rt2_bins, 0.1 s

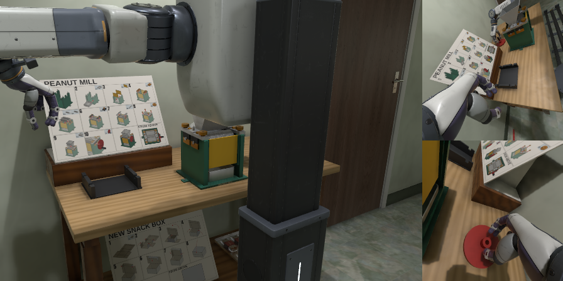R 635 -231 827, 0 0 -100, 47 88 0, 37, tips 15 21 125, 24 73 125, 7 73 125, -10 40 66, -22 39 59. L 407 389 1047, 0 0 -100, -57 82 0, 33, tips 15 -23 124, 24 -71 126, 6 -71 125, -10 -40 66, -21 -39 60. Base. Camera -587 494 1261, 81 -52 -28, -54 -84 1

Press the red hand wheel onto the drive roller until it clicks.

0 128 128 122 128 128 128 157 128 128 128 128 128 128 128 128 128 128 128 128 128 128 128 128 128 128 128 128 128 167 128 128 128 128 128 128 128 128 128 128 128 128 128 128 128 128 128 128
